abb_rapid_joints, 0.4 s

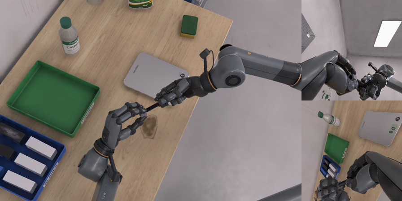R joints 73 38 -54 92 -84 53 -63, 498 187 257, -25 96 -15, 57 2 -82, 7, tips 17 37 123, 25 61 124, 6 60 124, -14 43 57. L joints 18 100 -53 119 57 74 57, 477 260 253, 22 -98 1, -45 -11 -89, 12, tips 17 -32 123, 25 -60 124, 6 -61 125, -14 -43 56. Torso joints 657. Camera 88 456 1223, 39 -22 -89, -35 -93 8
T_ROB_R: MoveAbsJ [72.7,38.2,-54.3,92.3,-84.0,53.1,-62.8], vmax, fine, tool0;
T_ROB_R: g_MoveTo 7.1;
T_ROB_R: Set_thumb [17.3,37.0,122.9];
T_ROB_R: Set_index [24.8,60.8,124.1];
T_ROB_R: Set_middle [5.6,60.5,123.6];
T_ROB_R: Set_ring [-13.6,43.1,56.8];
T_ROB_L: MoveAbsJ [17.6,100.2,-52.7,118.5,57.4,74.0,56.5], vmax, fine, tool0;
T_ROB_L: g_MoveTo 12.1;
T_ROB_L: Set_thumb [16.9,-32.3,123.1];
T_ROB_L: Set_index [24.7,-60.4,124.1];
T_ROB_L: Set_middle [5.6,-61.4,124.7];
T_ROB_L: Set_ring [-13.6,-43.3,56.2];
Set_torso [656.5];

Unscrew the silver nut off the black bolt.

T_ROB_R: MoveAbsJ [63.2,43.6,-53.4,109.5,-131.4,25.4,-60.1], vmax, fine, tool0;
T_ROB_R: g_MoveTo 0.3;
T_ROB_R: Set_thumb [20.7,60.2,112.9];
T_ROB_R: Set_index [23.8,46.0,118.3];
T_ROB_R: Set_middle [4.6,51.0,119.3];
T_ROB_R: Set_ring [-13.5,43.2,56.8];
T_ROB_L: MoveAbsJ [17.5,125.0,-52.4,138.1,81.2,53.1,90.3], vmax, fine, tool0;
T_ROB_L: g_MoveTo 0.0;
T_ROB_L: Set_thumb [19.0,-48.8,117.8];
T_ROB_L: Set_index [24.3,-54.3,121.9];
T_ROB_L: Set_middle [5.6,-52.3,120.7];
T_ROB_L: Set_ring [-13.4,-42.7,56.5];
Set_torso [655.6];
